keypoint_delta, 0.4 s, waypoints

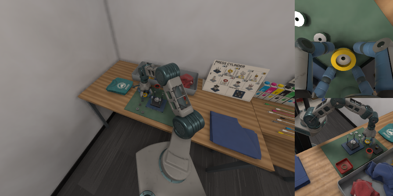R -26 692 633, 0 100 0, 39 0 92, 57, tips 0 -38 157, 38 0 157, 0 38 158, -38 0 158. Base. Camera 733, 0 76 65, 100 0 0

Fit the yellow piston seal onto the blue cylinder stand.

R500500500511500526489500474t500509500i491500500m500490500r509500500 B500500500
